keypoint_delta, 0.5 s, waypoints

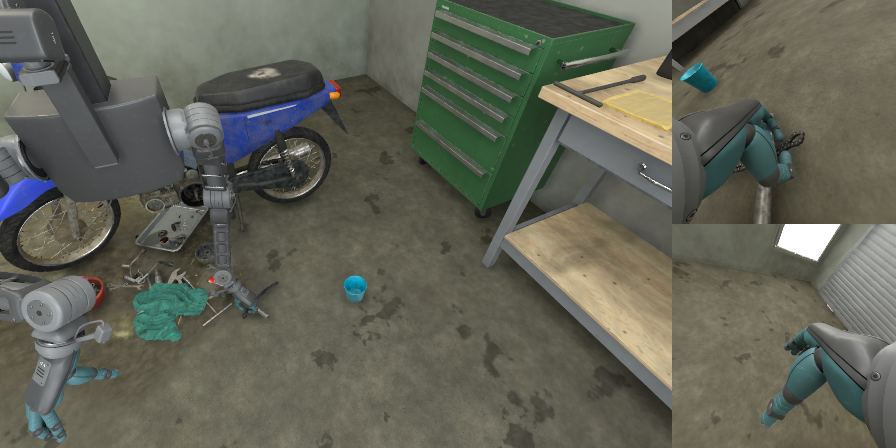R -471 687 201, 9 100 3, -45 7 -89, 96, tips 15 -12 123, 21 106 124, 4 106 125, -13 107 122. L -401 1340 766, -15 99 -8, -95 -12 27, 9, tips 18 -30 107, 18 -64 108, 7 -44 74, -10 -40 66. Base. Camera 1370, 0 72 70, 100 0 0

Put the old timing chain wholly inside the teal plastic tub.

R500500499 L491507490527506521519501523t500500500i501500500m500500500r500500500 B500500500
